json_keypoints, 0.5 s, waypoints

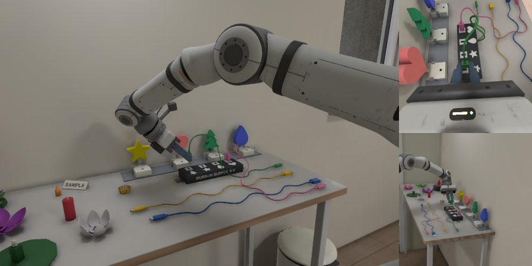R 678 261 77, 10 -70 -71, -99 -14 0, 16. Camera -40 432 339, 93 -28 -25, -29 -96 -2
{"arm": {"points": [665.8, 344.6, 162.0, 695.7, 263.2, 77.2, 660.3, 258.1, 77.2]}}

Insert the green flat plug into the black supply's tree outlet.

{"arm": {"points": [671.7, 345.6, 141.9, 693.7, 263.1, 57.0, 673.9, 260.3, 57.0]}}
